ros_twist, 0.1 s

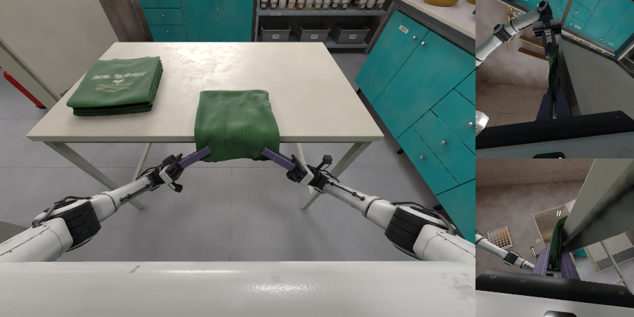R 500 -95 762, 26 86 43, 87 -1 -50, 23. L 505 103 760, 24 -87 44, 87 -2 -50, 8. Base. Head 0 55. Camera 142 0 1225, 58 0 -82, 0 -100 0

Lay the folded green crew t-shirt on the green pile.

right_twist: {linear: {x: 0.009, y: 0.002, z: -0.009}, angular: {x: 0.00, y: 0.00, z: 0.00}}
right_gripper: {position: 0.013}
left_twist: {linear: {x: 0.000, y: 0.000, z: 0.000}, angular: {x: 0.00, y: 0.00, z: 0.00}}
left_gripper: {position: 0.007}
cmd_vel: {linear: {x: 0.000, y: 0.000}, angular: {z: 0.00}}
head: {pan: 0.00, tilt: 0.00}
